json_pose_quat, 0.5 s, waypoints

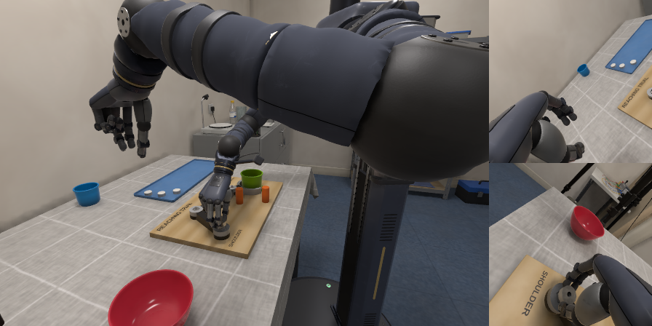R 381 76 803, -1 0 -100, 42 91 -1, 22, tips 15 28 124, 24 63 125, 7 65 125, -10 43 56, -22 41 51. L 520 241 1074, 10 -9 -99, -76 64 -14, 35, tips 15 -21 125, 24 -72 126, 6 -72 126, -10 -40 66, -21 -39 60. Base. Camera 320 685 1185, -2 -95 -32, -100 3 -2
{"right": {"position": [0.381, 0.076, 0.803], "rotation": [0.003, -0.218, -0.976, 0.002], "gripper": 0.022, "thumb": [0.015, 0.028, 0.124], "index": [0.024, 0.063, 0.125], "middle": [0.007, 0.065, 0.125], "ring": [-0.010, 0.043, 0.056], "little": [-0.022, 0.041, 0.051]}, "left": {"position": [0.520, 0.241, 1.074], "rotation": [0.028, -0.422, 0.904, -0.063], "gripper": 0.035, "thumb": [0.015, -0.021, 0.125], "index": [0.024, -0.072, 0.126], "middle": [0.006, -0.072, 0.126], "ring": [-0.010, -0.040, 0.066], "little": [-0.021, -0.039, 0.060]}, "base": [0.000, 0.000, 0.000]}

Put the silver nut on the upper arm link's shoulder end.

{"right": {"position": [0.382, 0.076, 0.804], "rotation": [0.002, -0.696, -0.718, 0.000], "gripper": 0.006, "thumb": [0.016, 0.047, 0.119], "index": [0.022, 0.052, 0.121], "middle": [0.006, 0.053, 0.120], "little": [-0.021, 0.041, 0.051]}, "left": {"position": [0.520, 0.241, 1.075], "rotation": [0.029, -0.422, 0.904, -0.062], "middle": [0.006, -0.072, 0.125], "ring": [-0.010, -0.041, 0.065]}}
